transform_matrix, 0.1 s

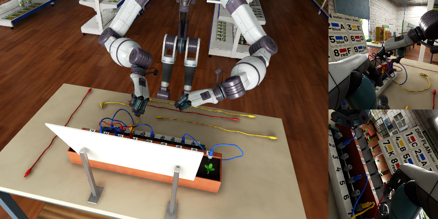R 858 -88 151, 40 -30 -86, 82 53 20, 9, tips 24 37 134, 26 79 135, 9 55 93. L 753 114 149, -21 -60 -77, -75 61 -27, 12, tips 24 -35 133, 26 -81 135, 9 -54 93. Base. Camera 1590 177 861, -74 -13 -66, -20 98 4
right matrix: -0.399 0.823 0.405 0.858 0.791 0.532 -0.303 -0.088 -0.464 0.199 -0.863 0.151; gripper: 0.009; thumb: 0.024 0.037 0.134; index: 0.026 0.079 0.135; middle: 0.009 0.055 0.093
left matrix: -0.630 -0.749 -0.206 0.753 -0.525 0.606 -0.598 0.114 0.573 -0.268 -0.775 0.149; gripper: 0.012; thumb: 0.024 -0.035 0.133; index: 0.026 -0.081 0.135; middle: 0.009 -0.054 0.093
base: 0.000 0.000 0.000

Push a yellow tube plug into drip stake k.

right matrix: -0.260 0.899 0.351 0.848 0.865 0.379 -0.329 -0.094 -0.429 0.218 -0.877 0.164; index: 0.026 0.080 0.135; middle: 0.009 0.054 0.094
left matrix: -0.682 -0.713 -0.162 0.748 -0.548 0.645 -0.532 0.107 0.484 -0.274 -0.831 0.157; index: 0.026 -0.082 0.136
